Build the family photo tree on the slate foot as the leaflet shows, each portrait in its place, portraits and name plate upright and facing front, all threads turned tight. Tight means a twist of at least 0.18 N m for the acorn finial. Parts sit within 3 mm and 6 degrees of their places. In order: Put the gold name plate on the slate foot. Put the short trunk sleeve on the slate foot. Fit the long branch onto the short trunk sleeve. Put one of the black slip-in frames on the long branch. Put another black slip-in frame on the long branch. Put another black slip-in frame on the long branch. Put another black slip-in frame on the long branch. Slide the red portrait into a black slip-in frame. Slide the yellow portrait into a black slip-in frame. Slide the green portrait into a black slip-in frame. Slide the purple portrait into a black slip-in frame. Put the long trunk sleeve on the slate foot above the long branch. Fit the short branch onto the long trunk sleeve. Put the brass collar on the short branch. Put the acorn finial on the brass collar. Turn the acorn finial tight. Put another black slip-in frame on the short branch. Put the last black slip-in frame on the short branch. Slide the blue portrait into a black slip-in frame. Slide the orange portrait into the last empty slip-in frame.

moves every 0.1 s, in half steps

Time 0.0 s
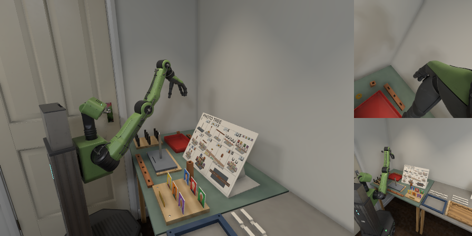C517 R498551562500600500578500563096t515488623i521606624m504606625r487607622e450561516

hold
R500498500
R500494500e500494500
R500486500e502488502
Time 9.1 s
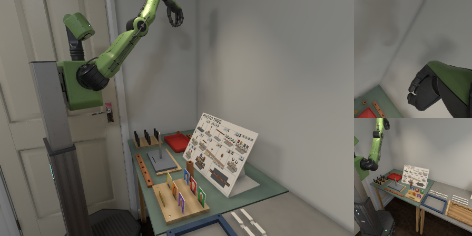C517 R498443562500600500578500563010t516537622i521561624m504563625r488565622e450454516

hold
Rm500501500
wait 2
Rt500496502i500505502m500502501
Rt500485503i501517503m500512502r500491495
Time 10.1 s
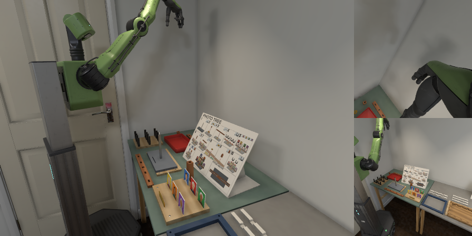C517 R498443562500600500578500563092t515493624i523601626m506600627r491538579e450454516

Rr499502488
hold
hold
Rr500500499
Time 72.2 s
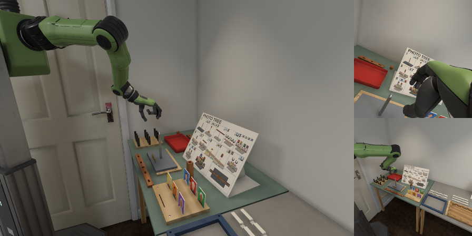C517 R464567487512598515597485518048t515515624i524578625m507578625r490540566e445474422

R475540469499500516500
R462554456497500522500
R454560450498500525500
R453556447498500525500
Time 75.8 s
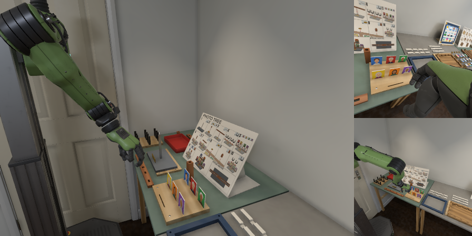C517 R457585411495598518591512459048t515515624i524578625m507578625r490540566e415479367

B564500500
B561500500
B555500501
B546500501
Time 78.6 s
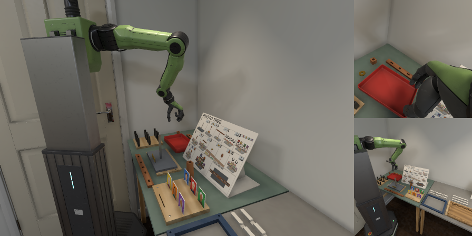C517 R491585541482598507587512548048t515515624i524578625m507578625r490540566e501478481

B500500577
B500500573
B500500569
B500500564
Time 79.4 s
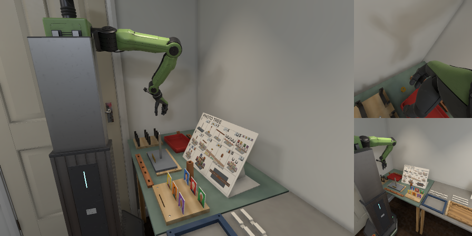C517 R465585579481598500564512576048t515515624i524578625m507578625r490540566e496478529

B500500531
B500500523
B500500515
B500500507
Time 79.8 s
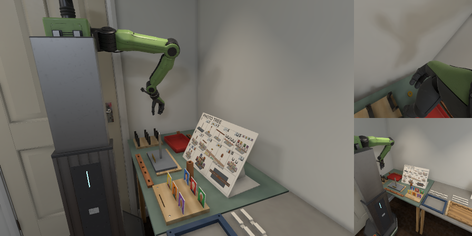C517 R460585584481598499559512579048t515515624i524578625m507578625r490540566e493478537

hold
hold
hold
E489499
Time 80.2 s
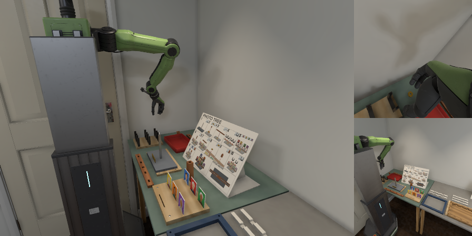C517 R460585584481598499559512580048t515515624i524578625m507578625r490540566e492479537

E464498
E430495
E397493
E374491
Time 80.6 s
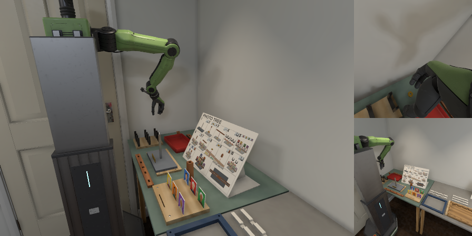C517 R460585584481598499559512580048t515515624i524578625m507578625r490540566e492479537

E365490
E372490
E394492
E428495
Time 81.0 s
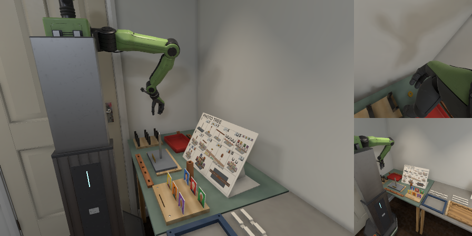C517 R460585584481598499559512579048t515515624i524578625m507578625r490540566e492479537

hold
hold
hold
hold
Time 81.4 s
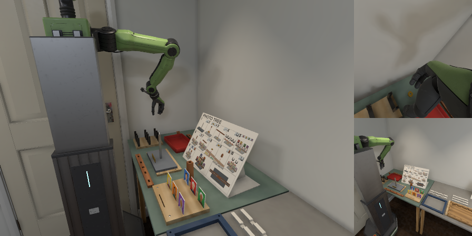C517 R460585584481598499559512579048t515515624i524578625m507578625r490540566e492479537

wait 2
R501500503
R509506515501496503500
R519512531501490507500
R532514545504486511500
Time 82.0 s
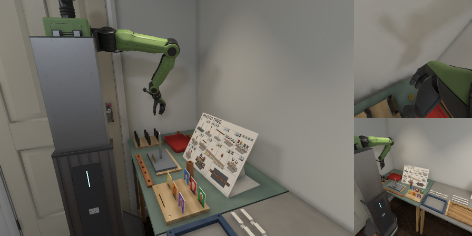C517 R462587587478598499556513582048t515515624i524578625m507578625r490540566e492478538

R543512555505482513500
R549506557505482513500
R552498554507480514500
R554490551507480514500
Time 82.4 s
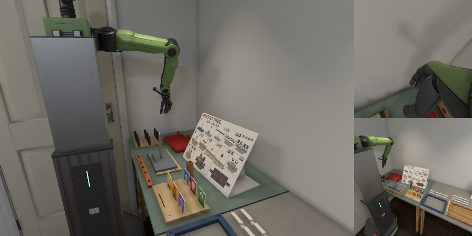C517 R473588600468595499541515590048t515515624i524578625m507578625r490540566e492478539

R555482544507480514500
R554472540508480512500
R555466534508480512500
R556458527508480512500
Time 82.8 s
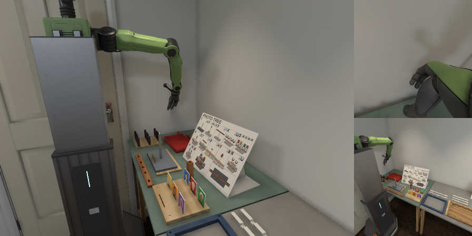C517 R485581608459591498526514596048t515515624i524578625m507578625r490540566e492478540

R554452522508480512500
R554444516508480512500
R552438510510480511500
R551434503510480511500
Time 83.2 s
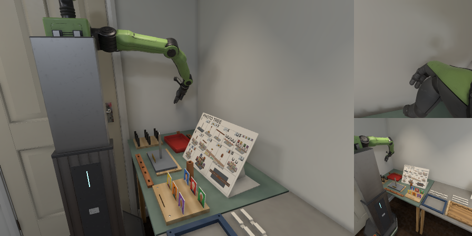C517 R496569611452588497510509599048t515515624i524578625m507578625r490540566e491478542

R548428495510480511500
R542428488508480510500
R535430485508482510500
R527440484507486510500
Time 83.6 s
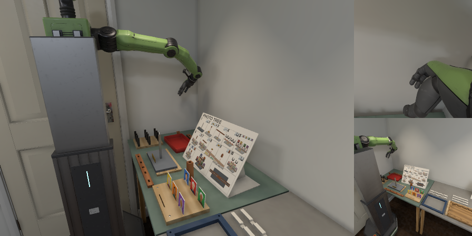C517 R505554609446584496496502600048t515515624i524578625m507578625r490540566e491478543

R520454485504488506500
R509474489
R502490496501498503500
hold
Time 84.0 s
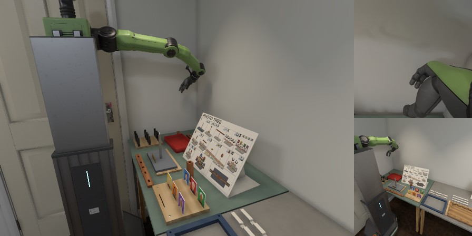C517 R507549607444583495492500600048t515515624i524578625m507578625r490540566e491477544

hold
R498502499
R498506499
R498512499e500512500
R500520500e499522502
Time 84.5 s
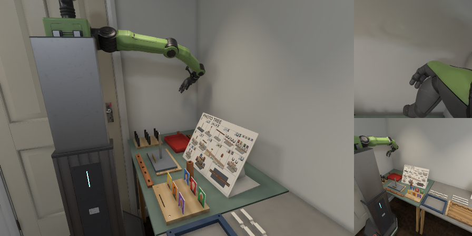C517 R507550607444583495492500600048t515515624i524578625m507578625r490540566e491478543

R500530500e499532502
R501538503e500536500
R500546500e500544500
R500552500e501546498
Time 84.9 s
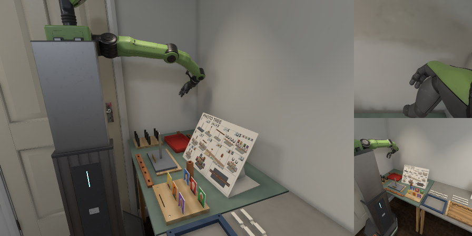C517 R507558607444583495492501600048t515515624i524578625m507578625r490540566e491486543

R500556500e501548498
R500552500e501546498
R502546501e500544500
R501546503e500544500
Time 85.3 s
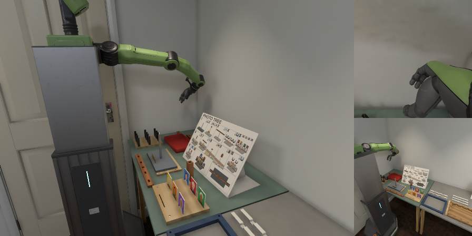C517 R507569607445583496493500600048t515515624i524578625m507578625r490540566e491497543

R501546503e500544500
R499546502e500544500
R502546501e500544500
R502546501e500544500
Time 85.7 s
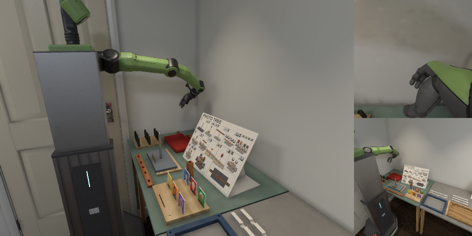C517 R507579607445583496493500600048t515515624i524578625m507578625r490540566e491507543

R502546501e500544500
R499546502e500544500
R499546502e500544500
R500546500e500544500
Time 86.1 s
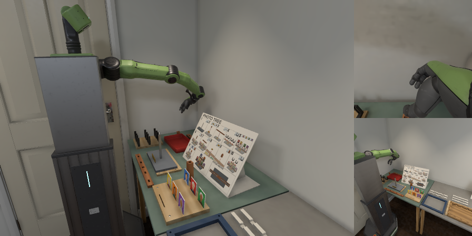C517 R507588607445583496493500600048t515515624i524578625m507578625r490540566e491517543

R502548501e500546500
R502548501e500544500
R502548501e500544500
R500548500e500544500
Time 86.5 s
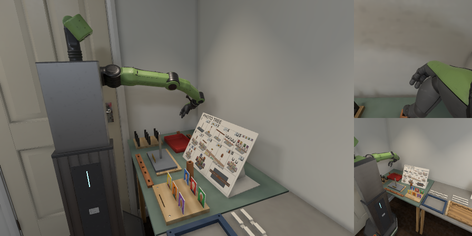C517 R507599607445583496493500600048t515515624i524578625m507578625r490540566e491527543

R500546500e500544500
R502546501e500544500
R501546503e500544500
R501546503e500544500
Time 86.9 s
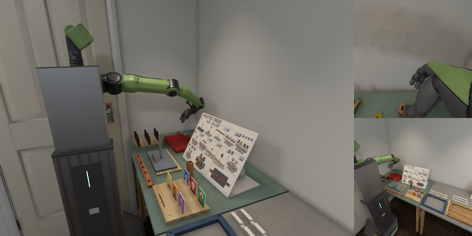C517 R507609607445583496493500600048t515515624i524578625m507578625r490540566e491537543

R499544502e499544502
R502536501e499542502
R502528501e498534504
R500518500e499520502
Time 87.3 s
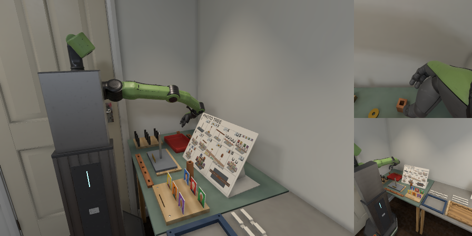C517 R507617607444583495492501600048t515515624i524578625m507578625r490540566e491546544

R498508499
hold
hold
hold
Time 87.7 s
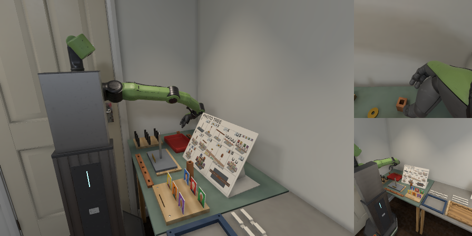C517 R507618607444583495492500600048t515515624i524578625m507578625r490540566e491547544

R491514500500496496500
R483528499502492490500
R476540500501488487500
R472546498502490486500
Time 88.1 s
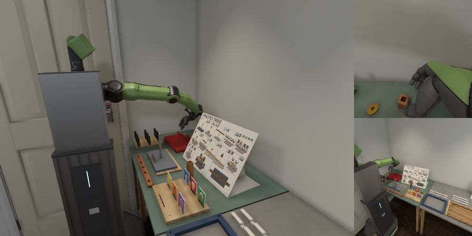C517 R504624607449586493487500599048t515515624i524578625m507578625r490540566e491547543

R475544497503494488500
R480538495502498490500
R486530496501500494500
R491518500502500496500
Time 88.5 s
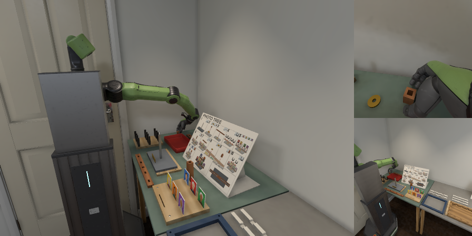C517 R500632607456589493485500599048t515515624i524578625m507578625r490540566e491547542

R497510501501500498500
hold
R500500500
hold
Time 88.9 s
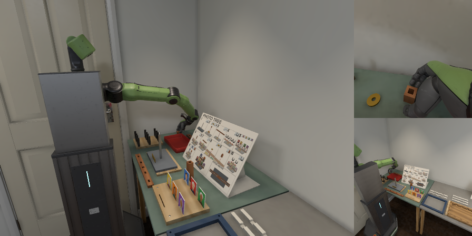C517 R500633607456590493485500599048t515515624i524578625m507578625r490540566e491548542

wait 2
Rt500505500i500496500m500496500
Rt500506500i500495500m500495500
Ri500495500m500495500
Rt500504500i500495500m500495500
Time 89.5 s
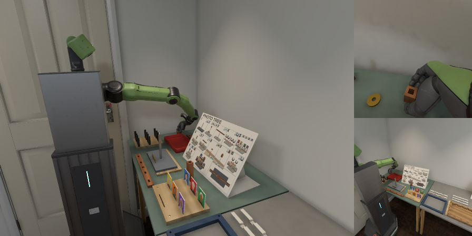C517 R500633607456590493485500599039t515520624i524574625m507574625r490540566e491548542

Rt500503500i500495500m500495500
Rt500503500i500495500m500495500
Rt500504500i500495500m500495500
Rt500504500i500495500m500495500
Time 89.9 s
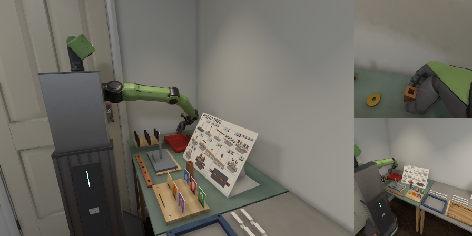C517 R500633607456590493485500599028t515524624i524567625m507567625r490540566e491548542

Rt500504500i500495500m500495500
Rt500504500i500495500m500495500
Ri499498499m500499499
Rt501512497i499495498m499496498r500500498
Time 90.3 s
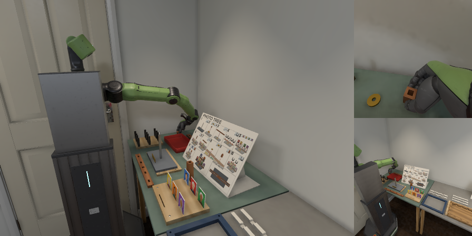C517 R500633607456590493485500599023t515525625i524564626m507564626r490540566e491548542

Rt502520494i498492497m499492496r500500497
Rt502522493i499490497m499491496r500500497
Ri499489497m500489496r500500497
Rr500500497
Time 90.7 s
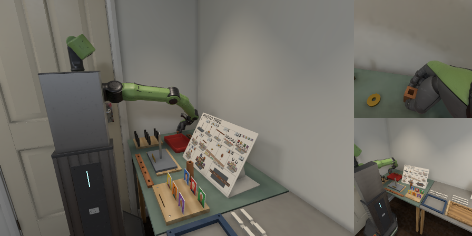C517 R500633607456590493485500599021t515528624i524564625m506564625r490540562e491548542

Rr500500497
Rr500500497
hold
Rr500497499
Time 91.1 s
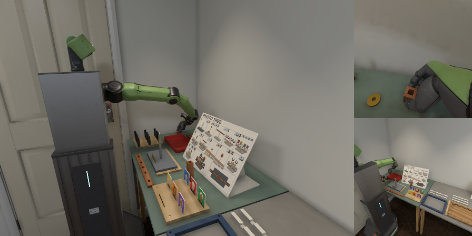C517 R500633607456590493485500599021t515528624i524563625m507563625r490540558e491548542

hold
hold
hold
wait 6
R500480500499498506500
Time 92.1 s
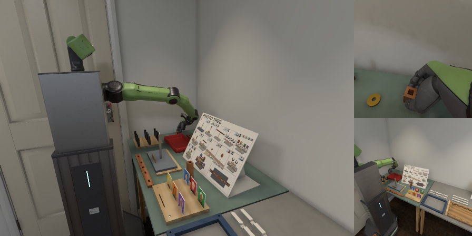C517 R500633607456589493484500599021t515528624i524563625m507563625r490537558e491548542

R502464501497498512500
R502462501497498512500
R500472500499498508500
R498484499
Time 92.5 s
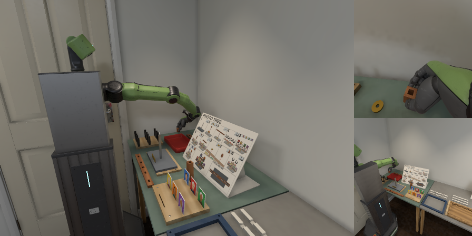C517 R500626607450586491483500598020t515528624i524563625m507563625r490537558e491547543

R498494499499500502500
R499500497
hold
hold
hold
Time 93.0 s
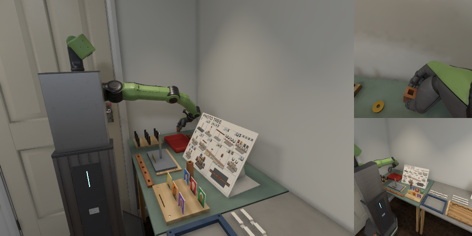C517 R500626607449586491483500599020t515528624i524563625m507563625r490537558e491546543

R498496499
R498488499e500490500
R500476500e500476500
R498466499e501466498
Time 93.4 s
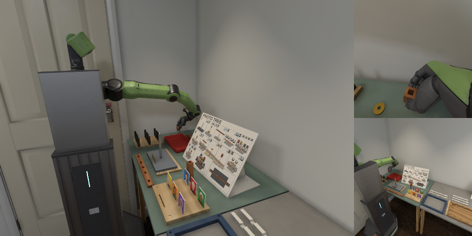C517 R500622607449586491483500598020t515528624i524563625m507563625r490537558e491544544

R498456499e500460500
R498446499e499454502
R498442499e498452504
R498448499e499454502
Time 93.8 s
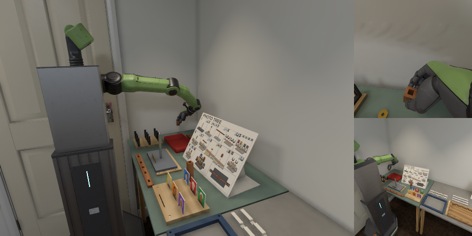C517 R500611607448585490482501598020t515528624i524563625m507563625r490537558e491534544

R498450499e500456500
R499452497e500456500
R499450497e500456500
R496452498e500456500
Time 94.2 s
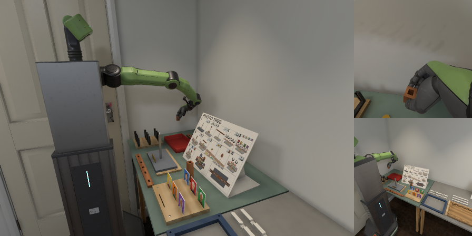C517 R500601607448585490482501598020t515528624i524563625m507563625r490537558e491524544

R496454498e500456500
R498454499e500456500
R499452497e500456500
R499452497e500456500
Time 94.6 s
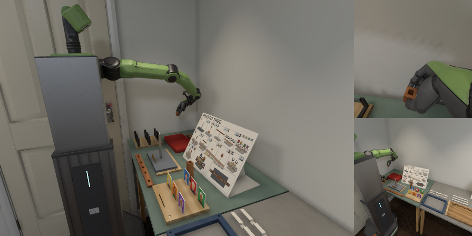C517 R500591607449585490482501598020t515528624i524563625m507563625r490537558e491514544

R498452499e500456500
R496454498e500456500
R496458498e501456498
R499466497e502460496
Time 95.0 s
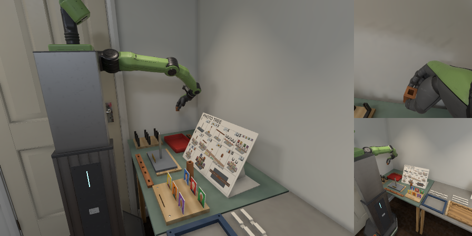C517 R500582607449585490482501598020t515528624i524563625m507563625r490537558e491504544

R499478497e501474498
R498490499
hold
hold
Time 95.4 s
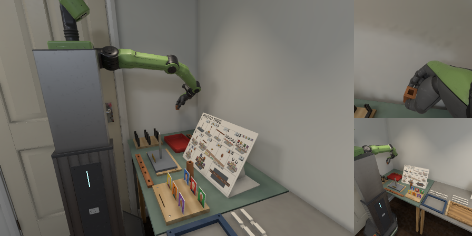C517 R500580607449586491483501598020t515528624i524563625m507563625r490537558e491501543

hold
hold
R483496494498494504500
R463494490499484508500
R445492482496476514500
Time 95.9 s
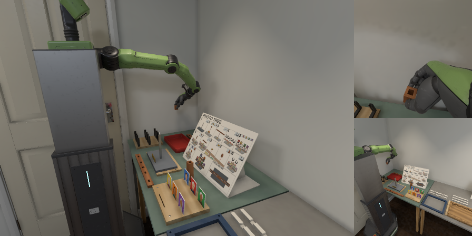C517 R496580605447584487477501597020t515528624i524563625m507563625r490537558e491500544

R435490475494472517500
R430488471494470519500
R431484469494468519500
R434482466492468518500
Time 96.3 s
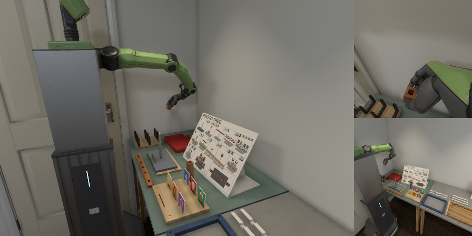C517 R482577599441576472457500590020t515528624i524563625m507563625r490537558e490498546

R436480462493470521500
R439480460493472521500
R442476459493472521500
R445474456492470523500
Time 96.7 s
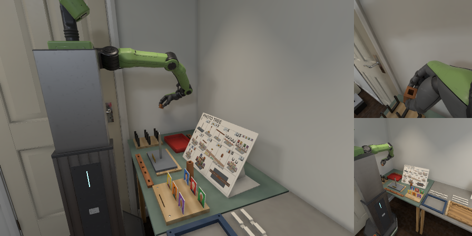C517 R470574591439566457441498580020t515528624i524563625m507563625r490537558e490496548

R450472456492472523500
R454472460493474521500
R460472462492476518500
R469476466493480516500
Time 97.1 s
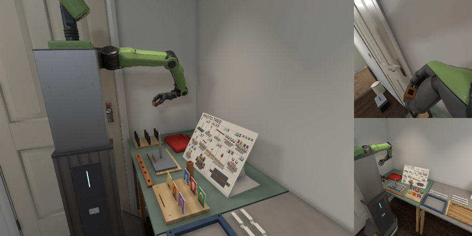C517 R459567581440553439425491566020t515528624i524563625m507563625r490537558e489494551

R478482475493486515500
R489490486496492509500
hold
hold
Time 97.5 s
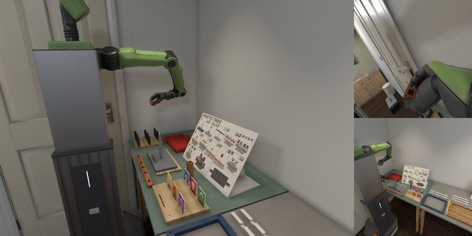C517 R456564577441547434422487561020t515528624i524563625m507563625r490537558e489494552

hold
B500500499
B500500493
B500500483
B500500473
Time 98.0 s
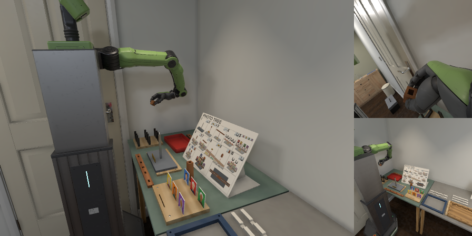C517 R457564576440547435422487562020t515528624i524563625m507563625r490537558e490494550

R502500496 B500500464
B500500456
R501500498 B500500449
B500500442
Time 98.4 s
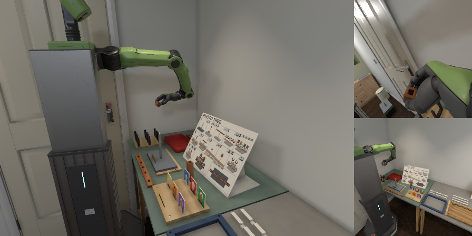C517 R468564564432547443431487571020t515528624i524563625m507563625r490537558e496494535

B500500435
R500500498 B500500430
B500500426
R500498498500502500500 B500500422
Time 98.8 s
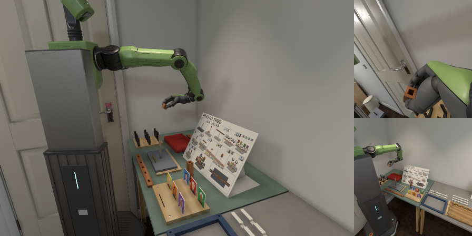C517 R482564543422547458447487584020t515528624i524563625m507563625r490537558e503494509

B500500418
B500500417
R498500500 B500500416
B500500417
